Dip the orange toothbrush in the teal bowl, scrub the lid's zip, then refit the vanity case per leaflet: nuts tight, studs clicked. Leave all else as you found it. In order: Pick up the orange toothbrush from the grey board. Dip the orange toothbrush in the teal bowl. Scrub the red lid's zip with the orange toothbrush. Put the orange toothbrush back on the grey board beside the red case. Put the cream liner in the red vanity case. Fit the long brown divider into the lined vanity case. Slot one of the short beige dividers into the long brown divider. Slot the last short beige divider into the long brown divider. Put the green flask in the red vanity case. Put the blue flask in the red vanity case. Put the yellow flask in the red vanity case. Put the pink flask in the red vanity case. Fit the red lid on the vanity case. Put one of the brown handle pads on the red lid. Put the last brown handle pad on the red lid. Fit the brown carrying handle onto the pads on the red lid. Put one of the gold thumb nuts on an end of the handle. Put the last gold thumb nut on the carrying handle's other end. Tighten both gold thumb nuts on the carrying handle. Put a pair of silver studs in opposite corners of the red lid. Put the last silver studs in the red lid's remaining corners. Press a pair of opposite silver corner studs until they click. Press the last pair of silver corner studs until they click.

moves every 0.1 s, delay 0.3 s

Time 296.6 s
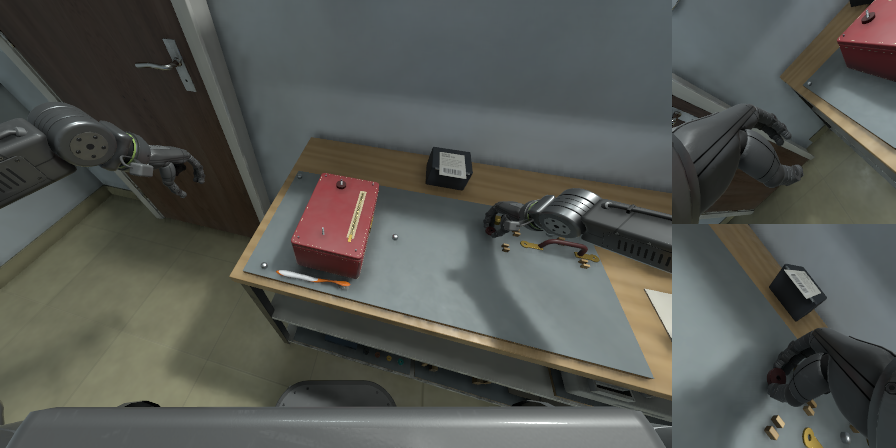C553 R602626343500600500499500600018t513522604i520553605m505554605r492534548l482534544e627553255 L421592346500600500465500406036t513485604i520437606m505437605r492466555l482468550e376548259 E500552

R449458491500486501500
R448458491499486501500
R447460491499485500500e494486517
R444463491500484500500e493483520
R441471490500484500500
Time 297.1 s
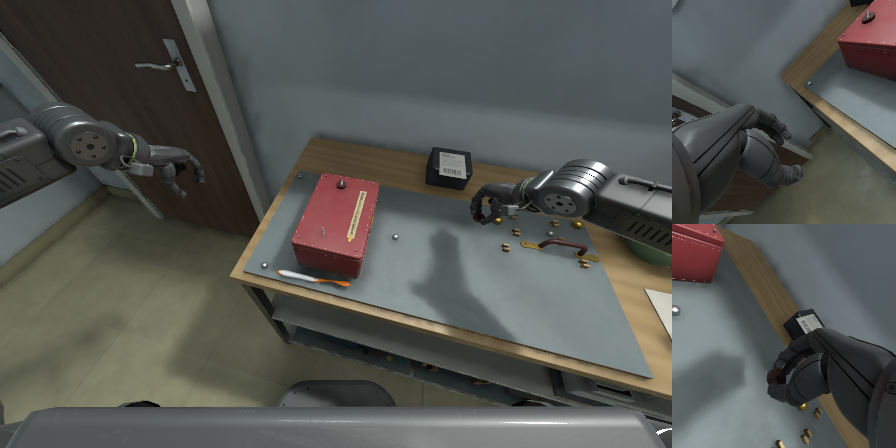C553 R584608340500600501482499598018t513522604i520553605m505554605r491535547l482535543e628550253 L421592346500600500465500406036t513485604i520437606m505437605r492466555l482468550e376548259 E500552

R438479489500483500500
R436488489500482501500
R435494489500482501500
R434498489500482501500
R434499489500482501500e472488542
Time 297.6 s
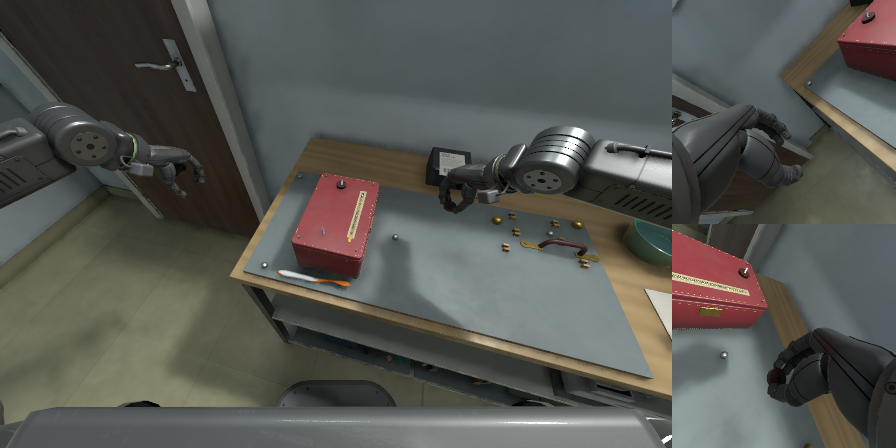C553 R560595336501600500459500591018t513522604i520553605m505554605r491535547l482535543e625544262 L421592346500600500465500406036t513485604i520437606m505437605r492466555l482468550e376548259 E500552

R434500488500482501500
R434499488500482501500
R434499488500482501500
R434499489500482501500
R435500489500482501500e454494538
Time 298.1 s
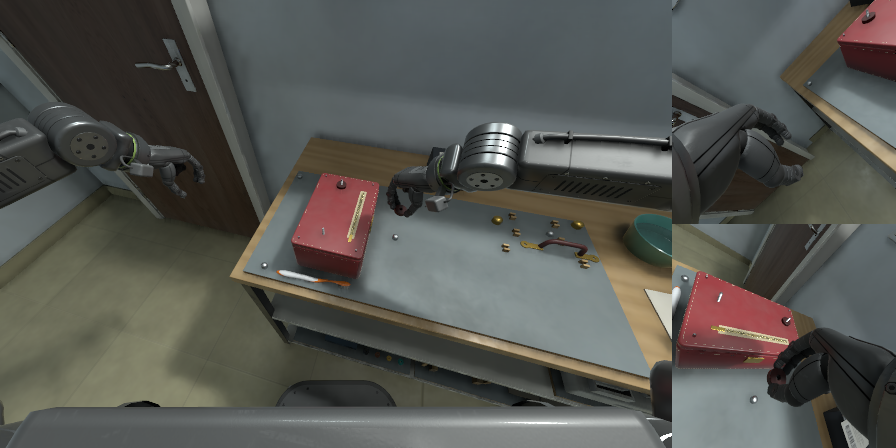C553 R532595332500600500437500578018t513522604i520553605m505554605r491535547l482535543e615540279 L421592346500600500465500406036t513485604i520437606m505437605r492466555l482468550e376548259 E500552

R435500489500482501500e452493535
R442502490500484501500
R454507492501487501500
R470509494501491501500
R485507497
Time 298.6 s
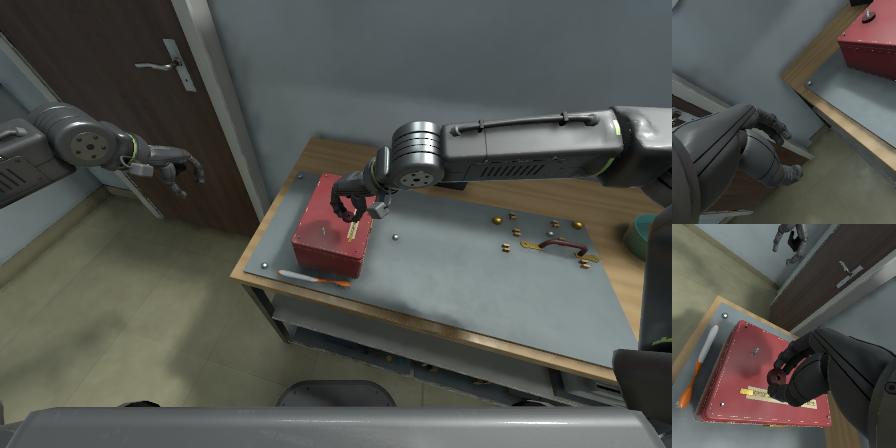C553 R504595327500600500419501558018t513522604i520553605m505554605r491535547l482535543e597537295 L421592346500600500465500406036t513485604i520437606m505437605r492466555l482468550e376548259 E500552

hold
R500501499
hold
hold
hold
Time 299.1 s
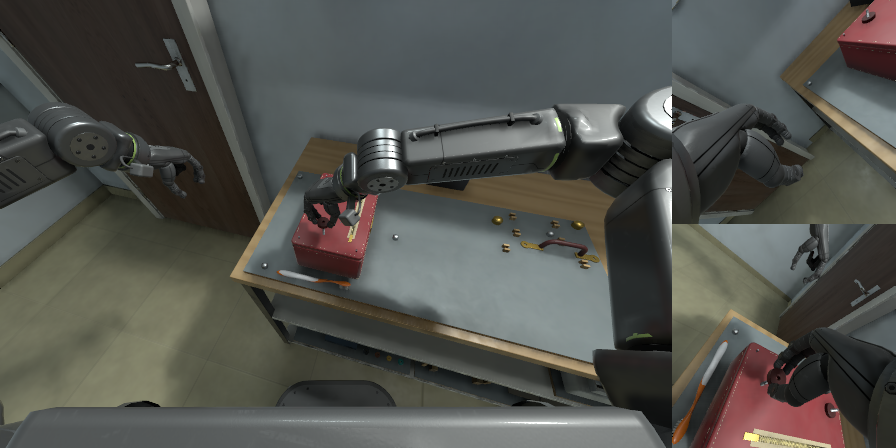C553 R494597326500600500413500550018t513522604i520553605m505554605r491535547l482535543e587538301 L421592346500600500465500406036t513485604i520437606m505437605r492466555l482468550e376548259 E500552

hold
R502499499
hold
hold
hold
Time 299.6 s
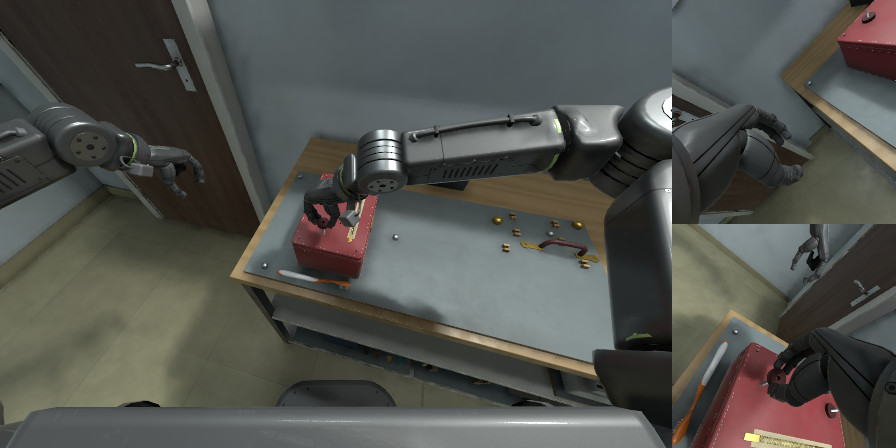C553 R494598326500600500413499550018t513522604i520553605m505554605r491535547l482535543e587538302 L421592346500600500465500406036t513485604i520437606m505437605r492466555l482468550e376548259 E500552

R501504500499500499500
R500509500499500498500
R500512500
R500512500500500498500
R501511499
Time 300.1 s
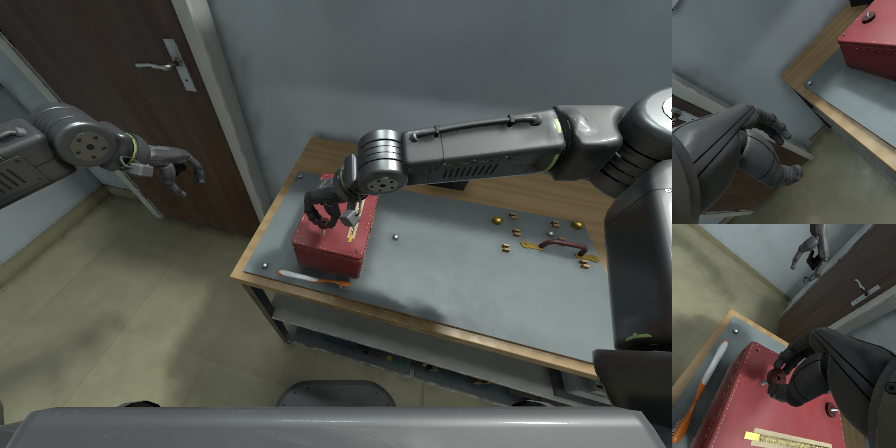C553 R494598326500600500413500550018t513522604i520553605m505554605r491535547l482535543e587538302 L421592346500600500465500406036t513485604i520437606m505437605r492466555l482468550e376548259 E500552

R501512499
R501513499
R501514499
R501510499
hold
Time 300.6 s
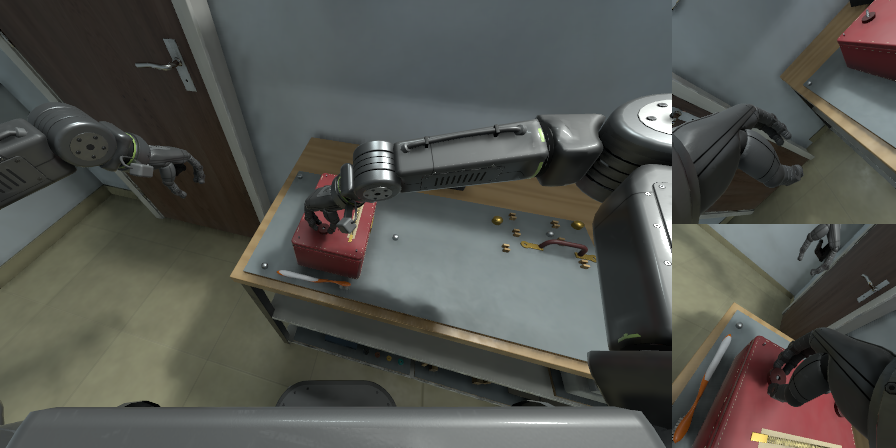C553 R494604326502600499413502550018t513522604i520553605m505554605r491535547l482535543e586540303 L421592346500600500465500406036t513485604i520437606m505437605r492466555l482468550e376548259 E500552

hold
hold
Rt500508498i499496499m500496499r500501500
Rt500503500i500499500m500499500
Rt500499500i500501500m500501500r500499500
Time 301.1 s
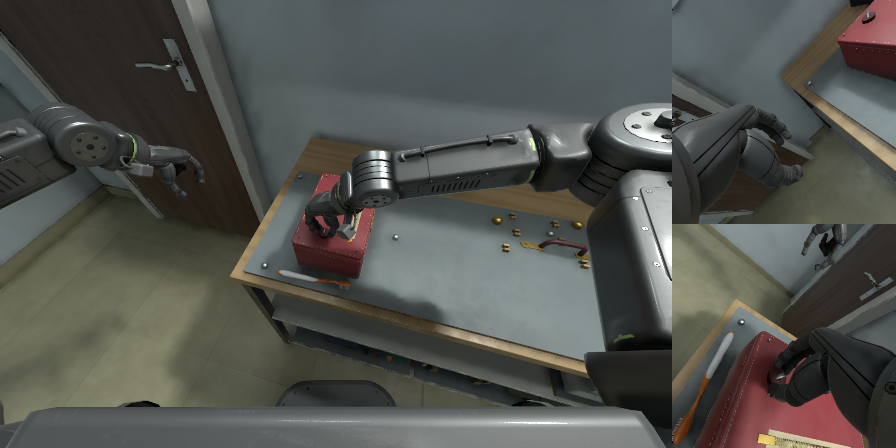C553 R494607326502600499413502550018t513522604i520553605m505554605r491535547l482535543e585543303 L421592346500600500465500406036t513485604i520437606m505437605r492466555l482468550e376548259 E500552

Rt500499500i500501500m500501500r500499500
Rt500498500i500502500m500502500
Rt500498500i500503500m500503500
Rt500495500i500508500m500507500r500500501l500500501
Rt500494500i500511500m500507500l501498502
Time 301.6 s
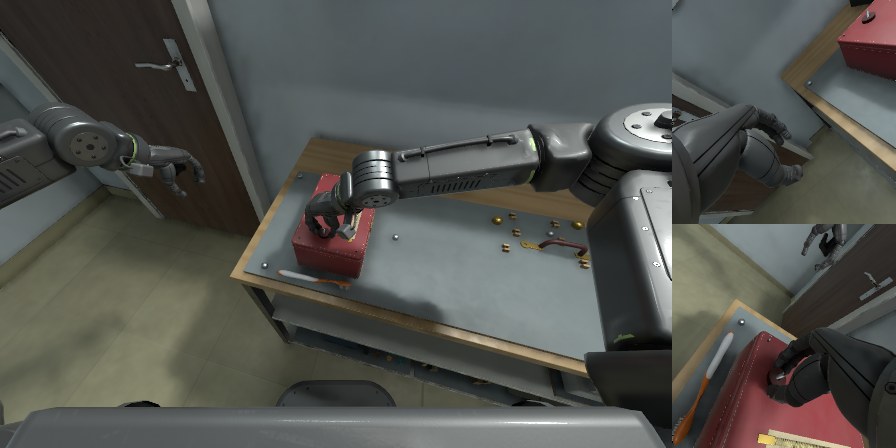C553 R494607326502600499413502550022t513520605i520554605m505555605r492535547l482535543e585543303 L421592346500600500465500406036t513485604i520437606m505437605r492466555l482468550e376548259 E500552

Rt500496500i499511500r500499505l500498504
Ri499508500m500503500r500499504l500499503
Ri499505499l500500502
Rr500500502l500500501
Ri500499500l500500501
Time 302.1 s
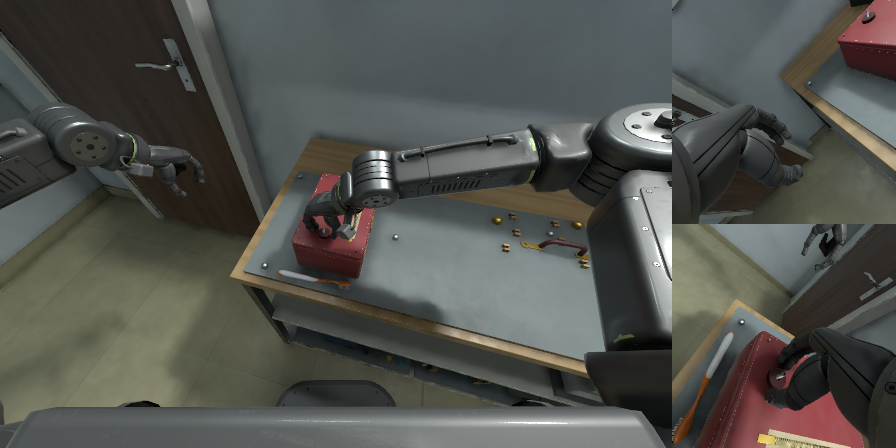C553 R494607326502600499413502550036t512515605i520565605m505563605r492534550l482533546e585543303 L421592346500600500465500406036t513485604i520437606m505437605r492466555l482468550e376548259 E500552

R501499499i501496501r500500502l500500501
Rr500500502l500500501
Rl501500501
R501497499i500498500r500500502l501500501
R501489499r500500501l500500501
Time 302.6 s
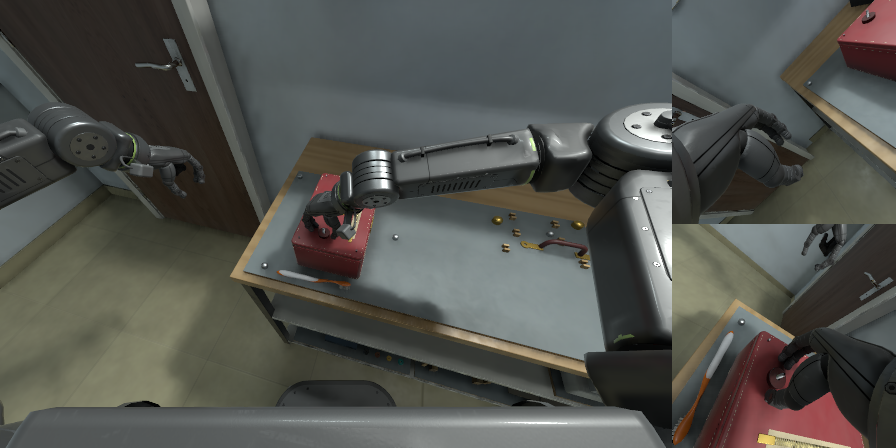C553 R494607326502600499413502550038t512514605i520566605m505563605r492534554l482533548e585543303 L421592346500600500465500406036t513485604i520437606m505437605r492466555l482468550e376548259 E500552

R501479499l500500502
R501468499e502480496
R501463499e502477495
R501471499
hold
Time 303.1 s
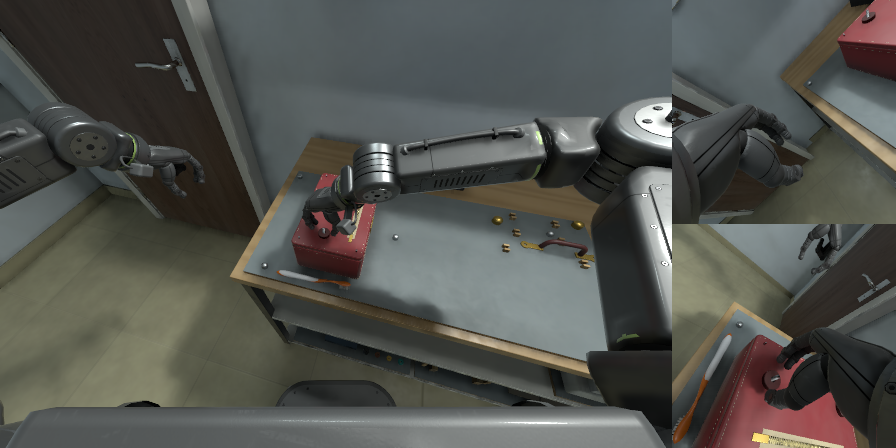C553 R494603326502600500413502550036t512514605i520564605m505564605r492534555l482533550e586541303 L421592346500600500465500406036t513485604i520437606m505437605r492466555l482468550e376548259 E500552

R501494499
hold
hold
hold
Ri500501500m500499500
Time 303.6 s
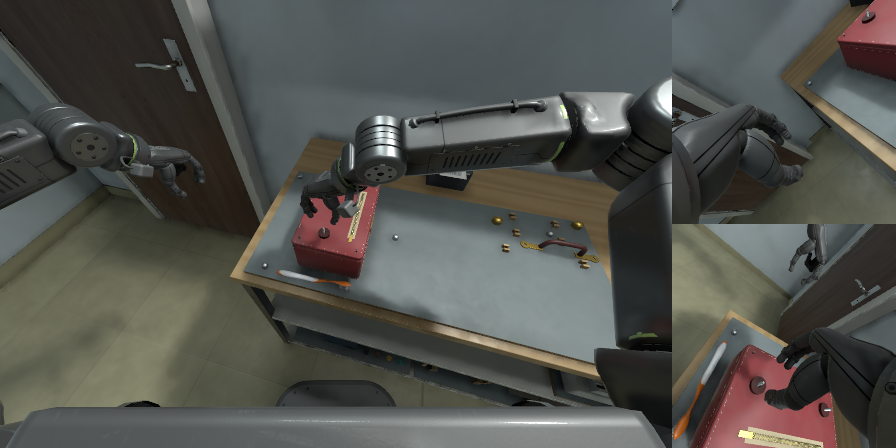C553 R494594326502600500413502550036t512514605i520564605m505564605r492534555l482533550e586535301 L421593346500600500465500406036t513485604i520437606m505437605r492466555l482468550e376548259 E500552

Rt500495501i498508501m499491496
Rt500486501i496517501m499481483
Rt500479499i494522499m500475467
Rt501480498i495517497m501482463
Ri496509497m501492477
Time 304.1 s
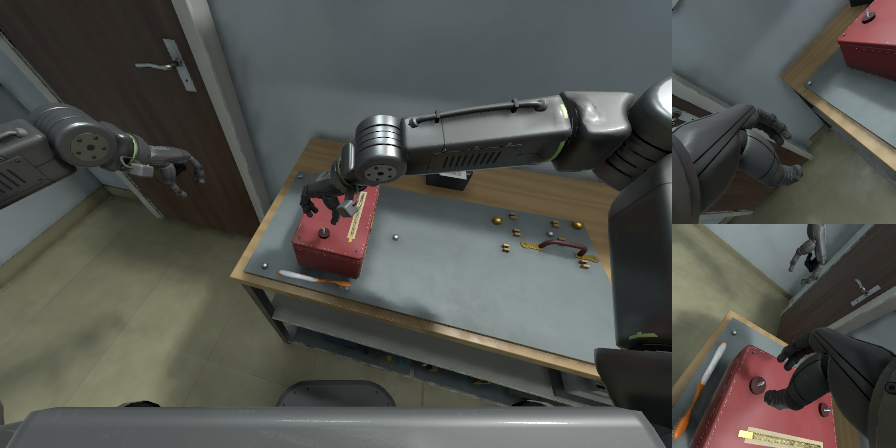C553 R494594326502600499413502550039t512512605i519568606m505558603r492534555l482533550e586535301 L421593346500600500465500406036t513485604i520437606m505437605r492466555l482468550e376548259 E500552

Rt500494499m500500489
Rm500500496
Ri500501500
hold
hold
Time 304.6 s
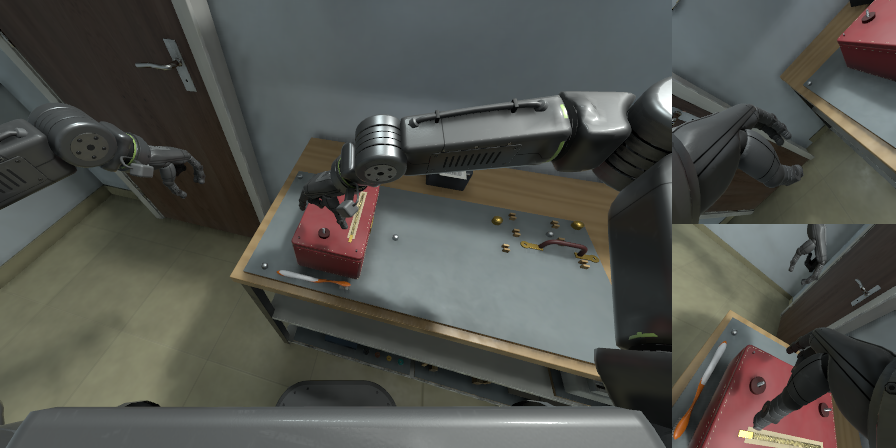C553 R494594326502600499413502550060t513490603i513588604m505537564r492534555l482533550e586535301 L421593346500600500465500406036t513485604i520437606m505437605r492466555l482468550e376548259 E500552

hold
R516502499500504500500t500508500i500495501
R533504500500508501500t500512497i500490499
R550506500500513501500t500515490i500489496
R560507500500515501500t500513487i500488489e547507470
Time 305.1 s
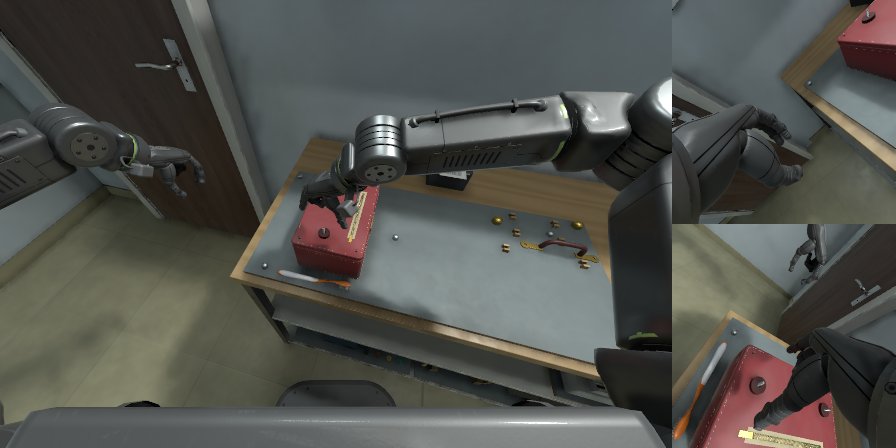C553 R494594326502600499413502550060t513490603i513589604m505537563r492534555l482533550e586535301 L421593346500600500465500406036t513485604i520437606m505437605r492466555l482468550e376548259 E500552

R565508500500516500500t500511490i500489488e547507465
R567509501500516499500t501511494i501490491e546507461
R567508501500517499500t501510498i501490496
R567509501500517500500t501505499i501492499
R568509501500517500500i500495500
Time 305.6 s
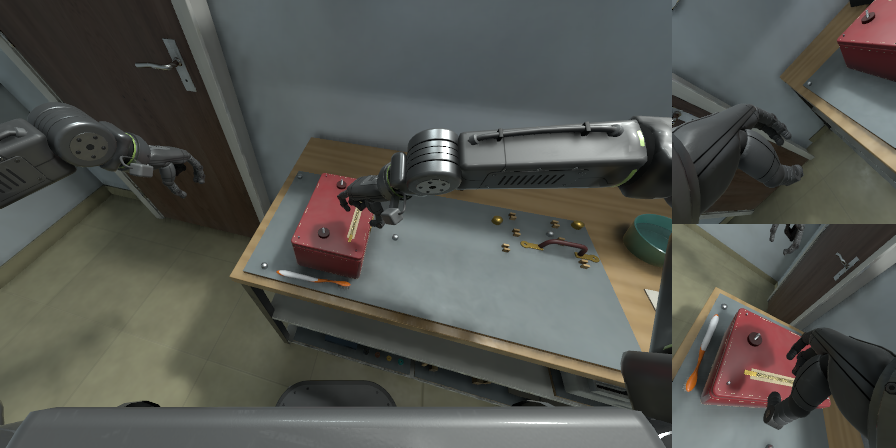C553 R516597327501600499425501566029t513511592i513569593m505536563r492534555l482533550e602538292 L421592346500600500465500406036t513485604i520437606m505437605r492466555l482468550e376548259 E500552

R568509500500517500500i500497500
R568509500500517499500
R567509500500516499500t500501500
R567509501500516499500t500503500i501495499m500500499r500500499l500500499
R567509501500517499500t500501500i500500501m500500499r500501500
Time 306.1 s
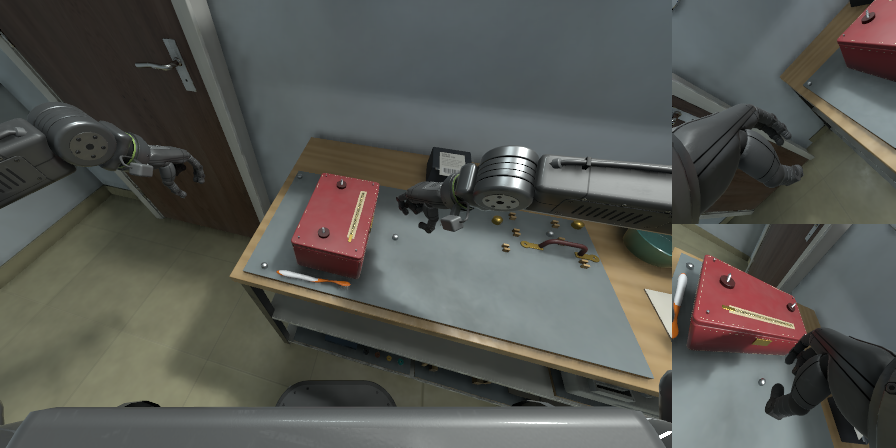C553 R544600328500600499443501582018t514518590i514560591m505536563r492534555l482533550e620543272 L421592346500600500465500406036t513485604i520437606m505437605r492466555l482468550e376548259 E500552

R568509501500517499500i500501500m501500500r500500501
R568509501500517499500m500500501r500500501
R567508501500517500500l500500501
R567508501500517500500
R567508501500517499500
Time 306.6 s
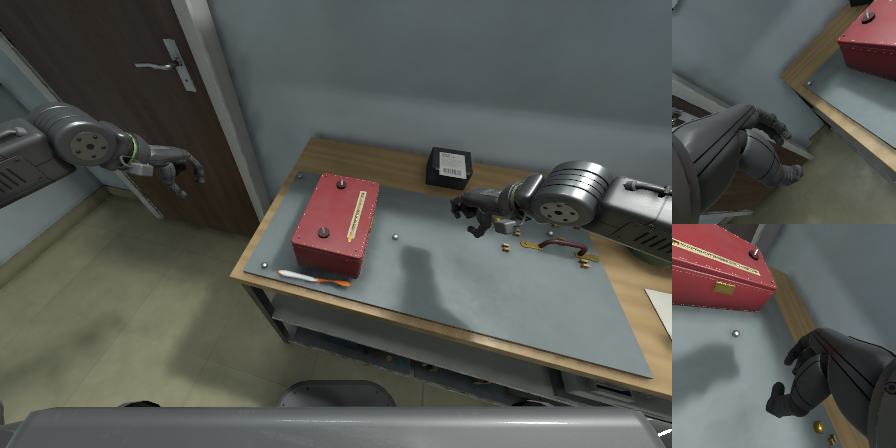C553 R573604328500600499465501594016t514519590i514559592m506536562r492534556l482533550e628550252 L421592346500600500465500406036t513485604i520437606m505437605r492466555l482468550e376548259 E500552

R567509501500517499500
R566509501500517499500
R566509501500516499500
R567508501501516499500e500505489
R567508501501517499500
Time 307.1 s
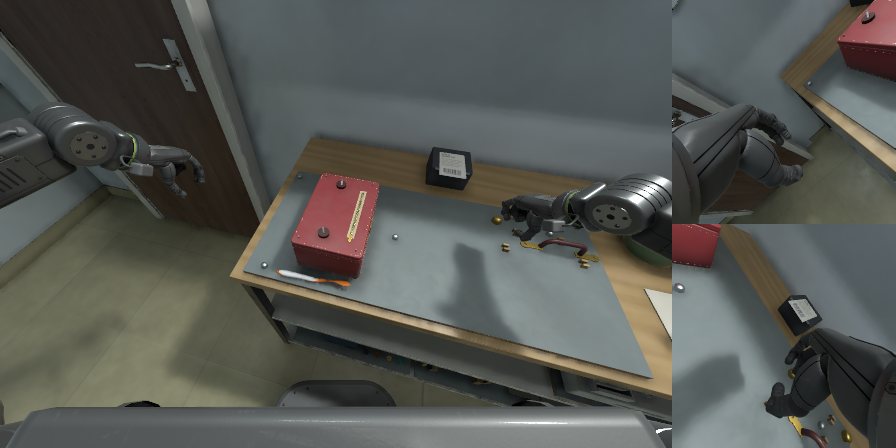C553 R601608329500600499489501599017t514519590i514560591m505536563r492534556l482533550e630553238 L421592346500600500465500406036t513485604i520437606m505437605r492466555l482468550e376548259 E500552

R567508501501517499500
R565507501501517499500
R559507501501515499500
R549506501500512499500
R531503501500508499500
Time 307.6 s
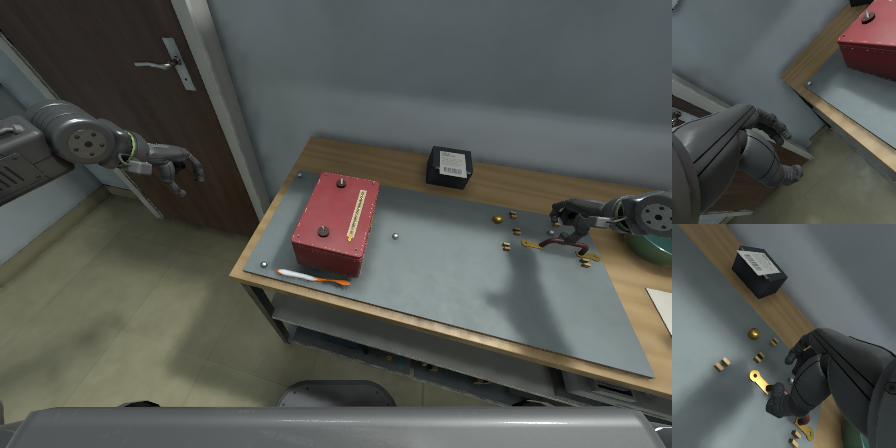C553 R629611330500600499513501599017t514519590i514560591m505536563r492534556l482533550e630554233 L421591346500600500465500406036t513485604i520437606m505437605r492466555l482468550e376548259 E500552

R515501500
hold
hold
hold
hold
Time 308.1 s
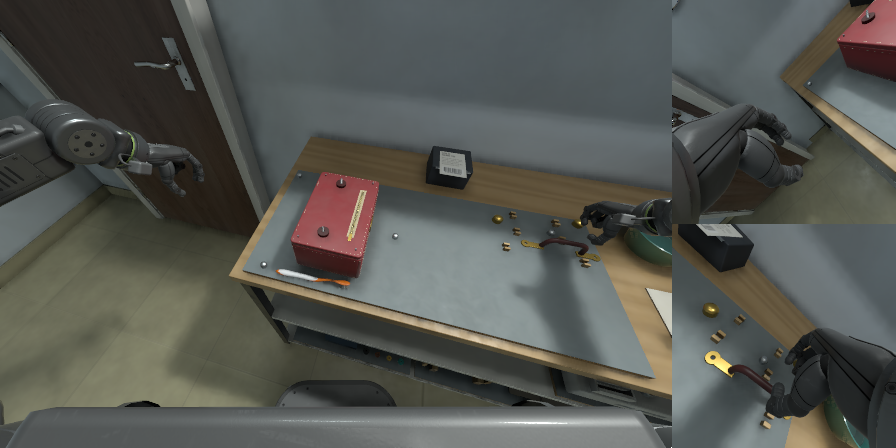C553 R645614330500600499526501596017t514519590i514560591m505536563r492534556l482533550e630554235 L421591346500600500465500406036t513485604i520437606m505437605r492466555l482468550e376548259 E500552

hold
R499499500
R498499500
hold
hold
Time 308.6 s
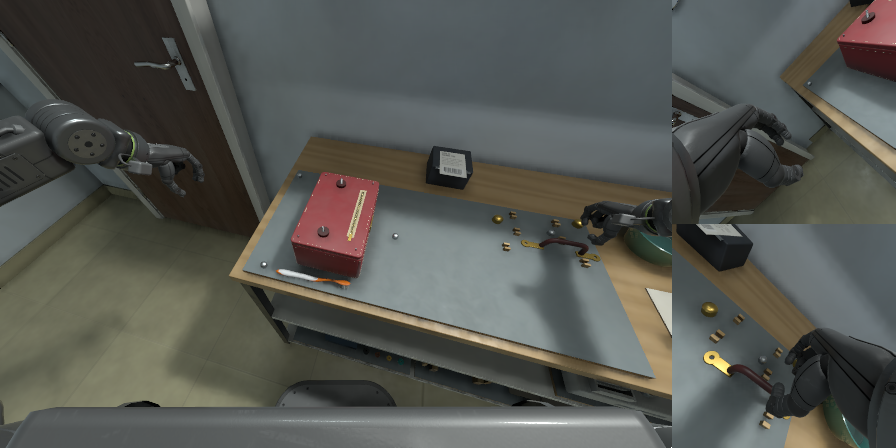C553 R645614330500600499526500596017t514519590i514560591m505536563r492534556l482533550e630554235 L421591346500600500465500406036t513485604i520437606m505437605r492466555l482468550e376548259 E500552

hold
R499511499
R499522499501500501500
R499528499
R499527500
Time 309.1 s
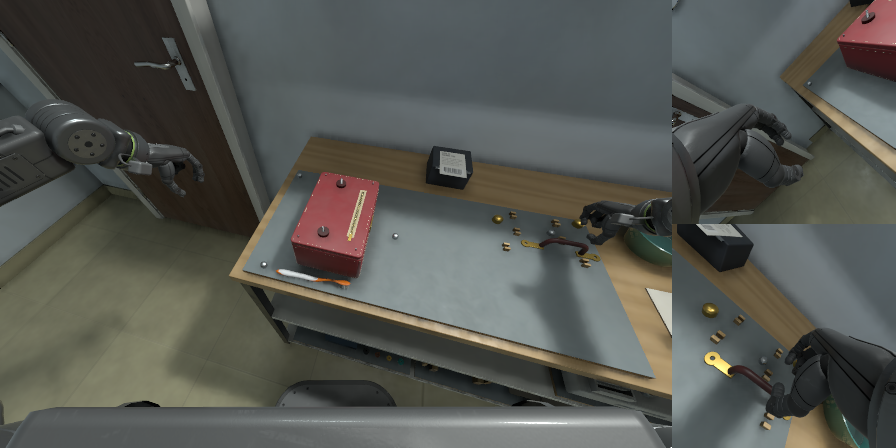C553 R645614331500600499526500596017t514519590i514560591m505536563r492534556l482533550e630554235 L421591346500600500465500406036t513485604i520437606m505437605r492466555l482468550e376548259 E500552

R499523499
R499520499
R499513499
hold
hold
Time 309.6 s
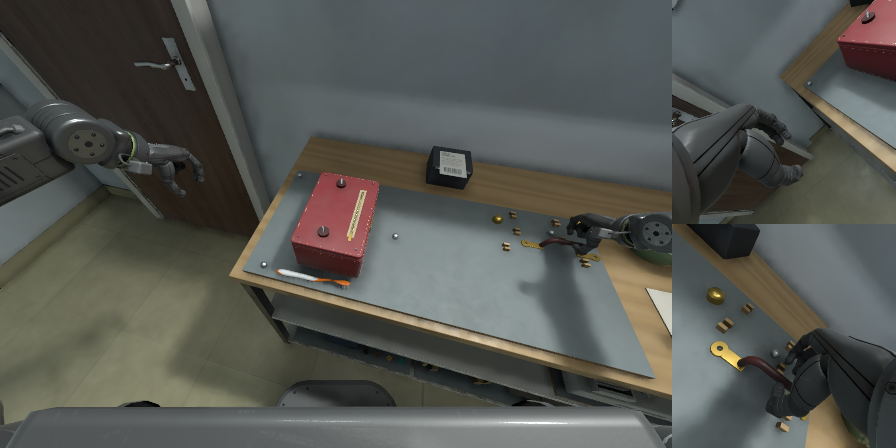C553 R645625331499600500526500596017t514519590i514560591m505536563r492534556l482533550e630554238 L421591346500600500465500406036t513485604i520437606m505437605r492466555l482468550e376548259 E500552

Rt500503500i500498500
Rt500505500i500495500
hold
Rt501503500i501495500
Ri501495500
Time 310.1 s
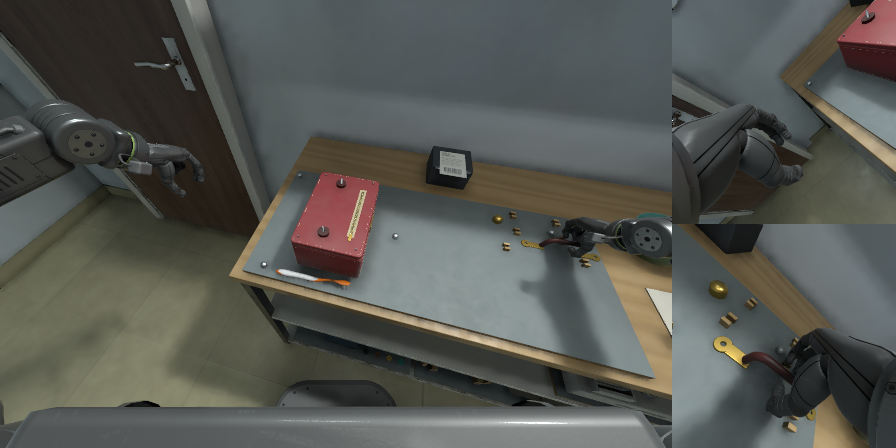C553 R644627331499600500526500596015t514520590i514559591m505536563r492534556l482533550e630554240 L421591346500600500465500406036t513485604i520437606m505437605r492466555l482468550e376548259 E500552

Rt501501500i501495500
Rt500502500i500495500
Rt500503500i500495500
Rt500504500i500495500
Ri501495500
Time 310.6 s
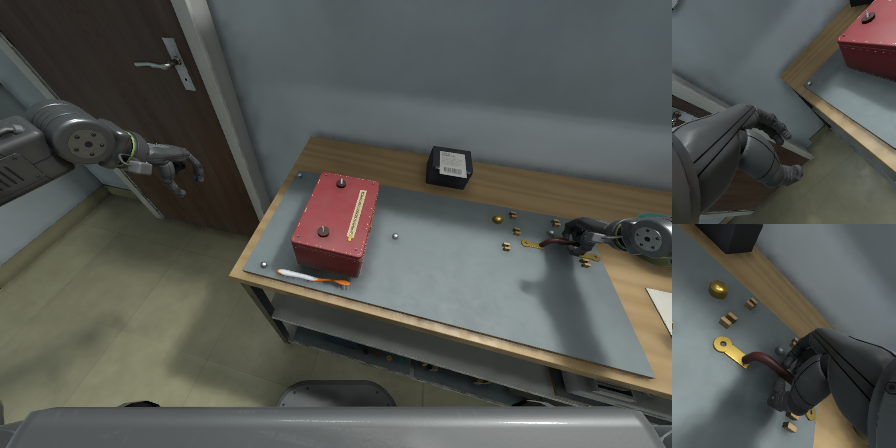C553 R644627331499600500526500596007t515524590i515551591m505536563r492534556l482533550e630554240 L421591346500600500465500406036t513485604i520437606m505437605r492466555l482468550e376548259 E500552

Rt500500499i500499499
Rt500502498i501497497m500500498r500500498l501500498
Rm500500497
Rt500504499i500496499r500500497
Rm500500497l500500498
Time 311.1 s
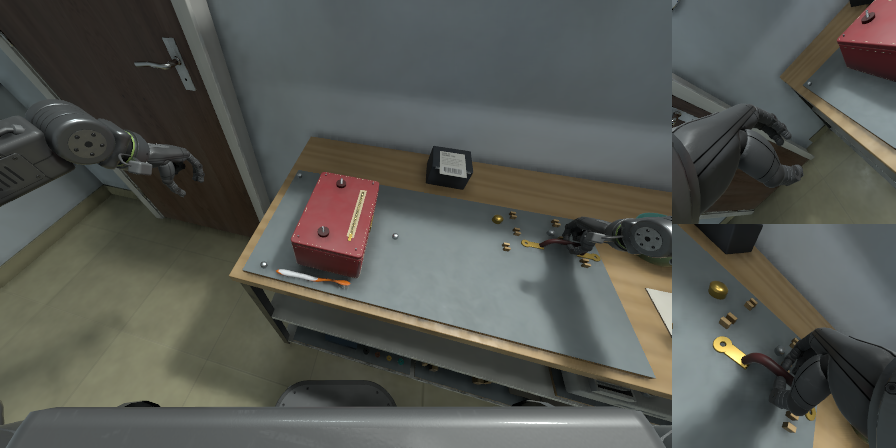C553 R644627331499600500526500596003t515526591i515548592m505536563r492534556l482533550e630554240 L421591346500600500465500406036t513485604i520437606m505437605r492466555l482468550e376548259 E500552

Rm500500497r500500498l500500498
Rr500500498
Ri501497498m500500498r500500498l500500498
hold
R500498499
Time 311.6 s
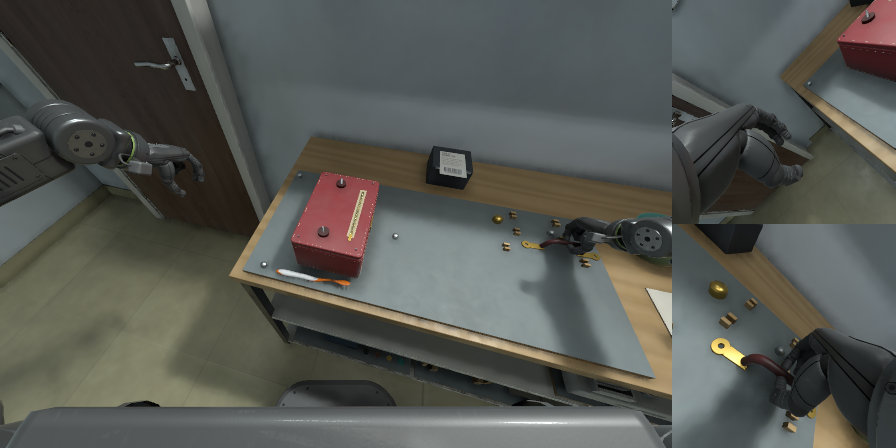C553 R644627331500600500526500596003t514526590i515547592m505537558r492534552l482533547e630554240 L421591346500600500465500406036t513485604i520437606m505437605r492466555l482468550e376548259 E500552

R500494499
R499489499m500500499r500501499l500501499
R499485499
R493479500500498500500
R481472501500494500500
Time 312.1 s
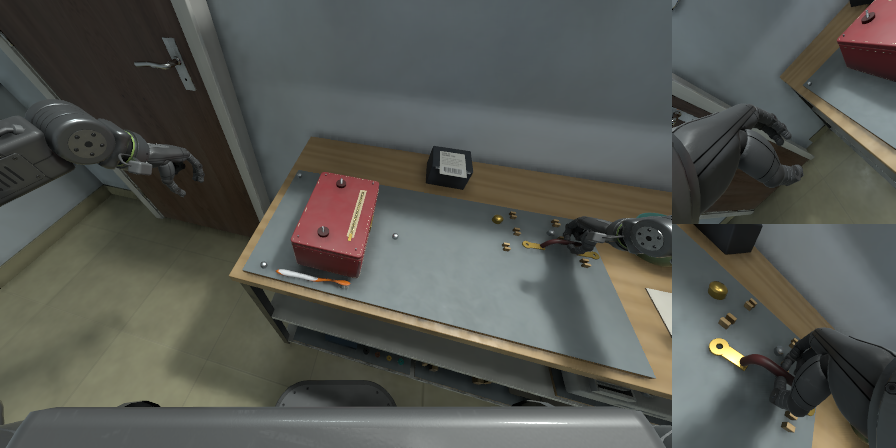C553 R645626331500600500526500596003t514526590i516547592m505537557r492534551l482533546e630554239 L421591346500600500465500406036t513485604i520437606m505437605r492466555l482468550e376548259 E500552

R467466503500490500500
R454462504500486500500
R446462505500483500500
R442462505500482500500
R441462505500481500500
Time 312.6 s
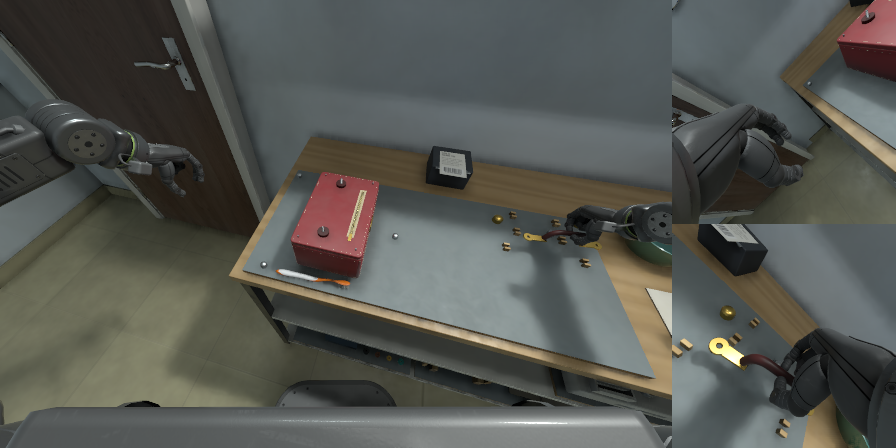C553 R638616331500600500519500598003t514526590i516547592m505537556r492534550l482534545e630554236 L421591346500600500465500406036t513485604i520437606m505437605r492466555l482468550e376548259 E500552

R440462505500481501500
R439464505500481501500
R438465505500481501500
R436470505500480500500t502504499i500497499
R434477505500479500500
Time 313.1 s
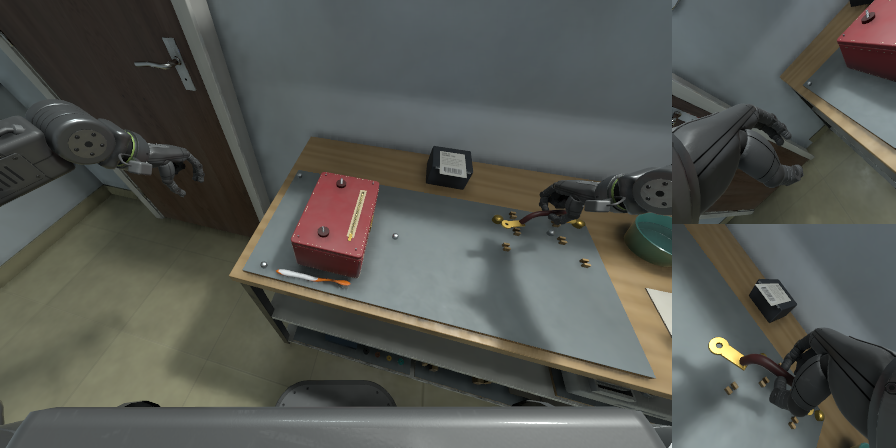C553 R614600334500600501493499600003t514526590i516547592m505537556r492534550l482534545e630552237 L421591346500600500465500406036t513485604i520437606m505437605r492466555l482468550e376548259 E500552

R432485506500479501500e494491534 Le501500501
R431492506499478501500e492491537
R430495506500478501500e490490540
R430498506500478500500e487490543
R430499506500479500500
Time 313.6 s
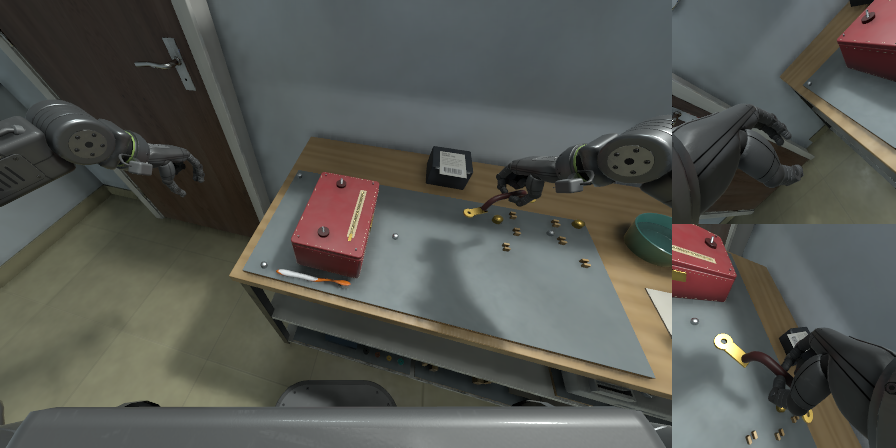C553 R586591337500600500465500594002t516527591i515547592m505537556r492534550l482534545e629551247 L421592346500600500465500406036t513485604i520437606m505437605r492466555l482468550e376548259 E500552

R430499506500479501500
R430499506500478501500
R431499506500478501500
R431499506500478501500
R430500506500479501500e464496548
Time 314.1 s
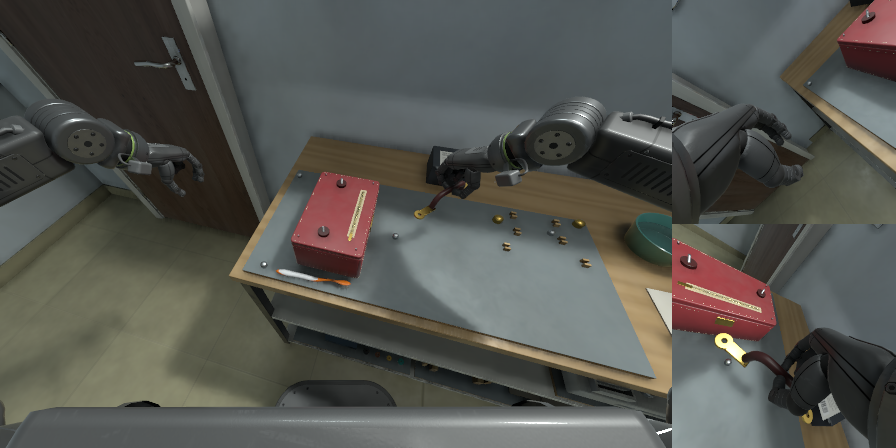C553 R557589340500600500437500578002t516527591i515547592m505537556r492534550l482534545e624546265 L421591346500600500465500406036t513485604i520437606m505437605r492466555l482468550e376548259 E500552

R430500506500479501500e459494547
R430499506501479501500
R431499506501478501500
R431499506501478501500t500503498
R437502505500481501500
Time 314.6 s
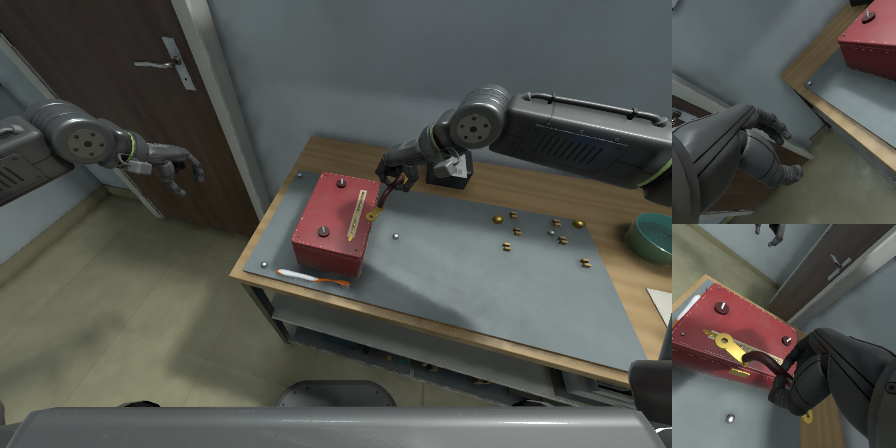C553 R528589342500600499416501555002t516527591i515547592m505537556r492534550l482534545e610544285 L421591346500600500465500406036t513485604i520437606m505437605r492466555l482468550e376548259 E500552

R450508503500485501500
R467509502501490501500
R484507500
Re494501503
R499500499
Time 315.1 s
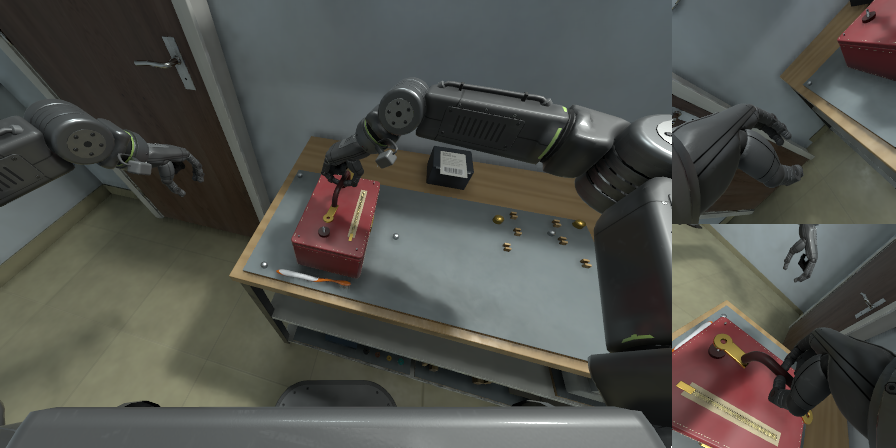C553 R502591345500600499404501529002t516527590i515547592m505537556r492534550l482534545e590545301 L421591346500600500465500406036t513485604i520437606m505437605r492466555l482468550e376548258 E500552

hold
hold
hold
hold
R503499499
